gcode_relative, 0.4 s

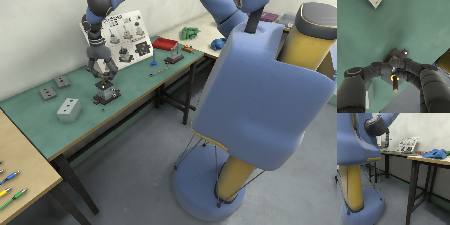R 635 215 893, 0 0 -100, -89 -45 0, 0, tips 0 -14 159, 15 1 155, -15 14 161. Base. Camera -19 752 1420, 33 -64 -69, -87 -49 4

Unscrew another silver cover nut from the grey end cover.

G91 G1 X3.6 Y3.8 Z0.5 A-0.3 B-0.4 C43.0 S0.0
M100 (thumb) 0.0 1.3 -0.2
